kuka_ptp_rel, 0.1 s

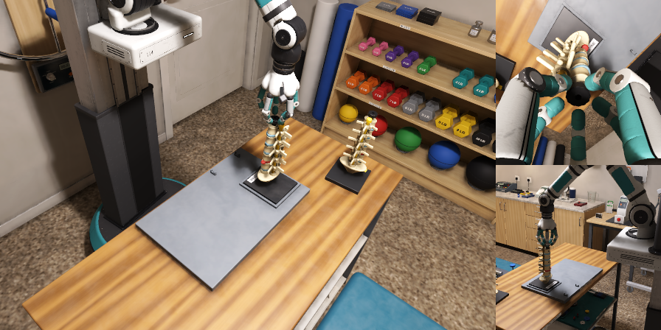R joints -3 30 106 0 43 -153, 579 30 306, 0 0 -100, -92 40 0, 36, tips 0 -26 147, 25 -8 147, 15 20 147, -15 21 147, -24 -8 147. Torso joints 874. Base. Camera 943 -790 921, -35 65 -68, 84 54 8

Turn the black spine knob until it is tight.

PTP_REL {A1 -0.05, A2 0.03, A3 -0.04, A4 -0.02, A5 0.03, A6 -1.90}
GRIP(26.7)
SET_thumb({thumb_x 0.0, thumb_y 2.6, thumb_z 0.0})
SET_index({index_x -2.5, index_y 0.9, index_z 0.0})
SET_middle({middle_x -1.5, middle_y -2.0, middle_z 0.0})
SET_ring({ring_x 1.5, ring_y -1.9, ring_z 0.0})
SET_little({little_x 2.5, little_y 1.0, little_z 0.0})
